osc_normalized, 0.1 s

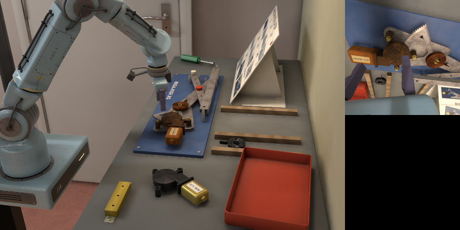R 435 283 116, 0 0 -100, -38 92 0, 72. Base. Camera 768 -1007 727, -19 87 -46, 98 20 -4

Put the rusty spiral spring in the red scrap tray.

[0.006, 0.087, -0.007, 0.000, 0.000, 0.149, -1.00, 0.000, 0.000, 0.000]
